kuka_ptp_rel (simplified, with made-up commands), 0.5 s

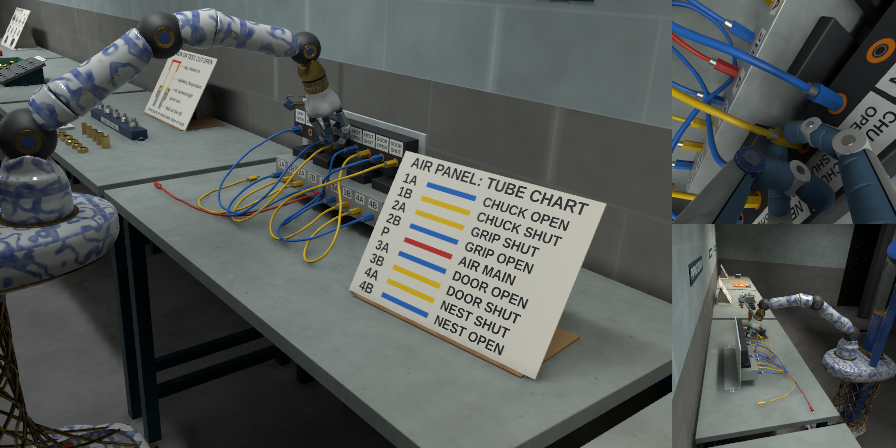R joints 13 49 1 54 5 57 -15, 740 -124 196, 36 1 -93, 93 2 36, 18, tips 0 29 101, 11 2 143, -11 0 143. Torso joints 563. Base. Camera -236 -1452 609, 56 75 -36, 81 -59 2

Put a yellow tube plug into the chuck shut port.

PTP_REL {A1 -0.01, A2 0.04, A3 -0.01, A4 -0.06, A5 0.00, A6 0.03, A7 0.01}
GRIP(30.7)
SET_thumb({thumb_x 0.0, thumb_y -0.1, thumb_z -1.2})
SET_index({index_x 31.5, index_y 5.3, index_z 11.7})
SET_middle({middle_x -31.3, middle_y 5.7, middle_z 11.5})
